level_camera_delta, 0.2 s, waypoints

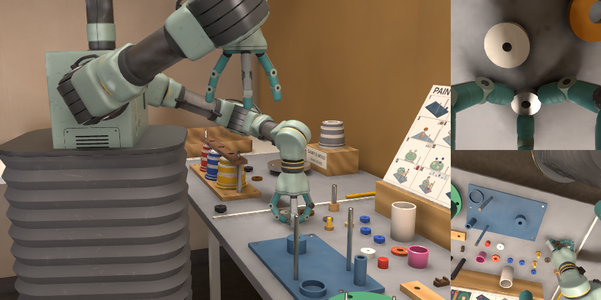R 37 103 977, 0 100 0, -3 0 100, 142, tips 0 -82 147, 71 41 147, -71 41 147. L 170 473 1226, 0 100 0, 89 0 46, 26, tips 0 21 133, 18 -11 133, -18 -11 133. Base. Camera 473, 0 21 98, 100 2 0

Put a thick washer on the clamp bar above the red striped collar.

R500500500i500500500 L500501500500500500493t500499500i497502500m503502500 B500500500
